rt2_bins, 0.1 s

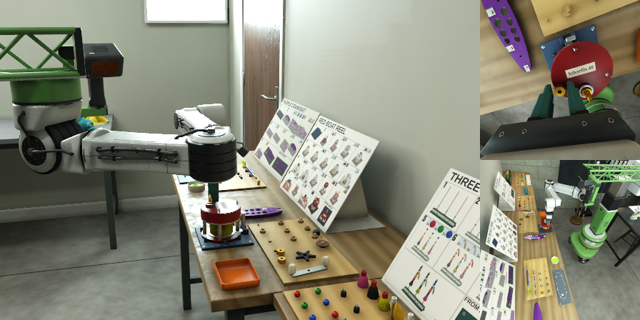R 731 108 112, 0 0 -100, -26 -97 0, 29. Base. Camera 372 -1070 564, 34 90 -27, 94 -35 -1

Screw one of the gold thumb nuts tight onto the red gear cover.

0 128 128 128 128 129 171 177 128 128 128
